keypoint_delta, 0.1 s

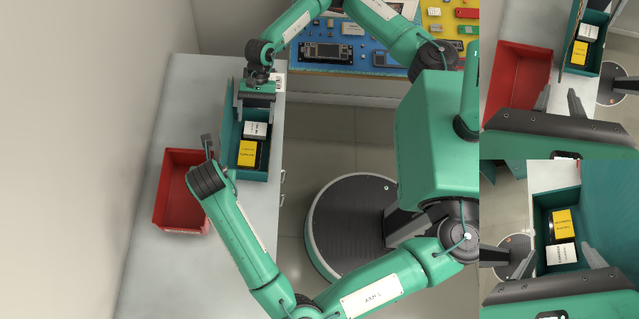R 23 1053 598, -6 79 -61, -99 0 11, 87. L -85 955 365, 3 92 39, 100 1 -9, 34. Base. Camera 1151, -2 92 40, 100 3 0

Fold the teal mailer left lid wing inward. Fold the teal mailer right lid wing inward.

R532465520483516511484499516 L500500500 B500500500
